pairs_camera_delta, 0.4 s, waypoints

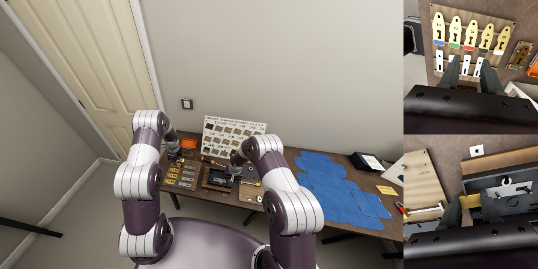R 180 287 831, 0 70 71, -98 -15 14, 35. L -158 167 845, 0 71 70, 20 -69 70, 38. Base. Camera 1745, 0 -71 -70

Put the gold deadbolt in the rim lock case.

R: position x=+1 y=+0 z=+0 grip=+15 | L: position x=+0 y=+0 z=+0 | base forward=+0 left=+0 turn_left=+0.0
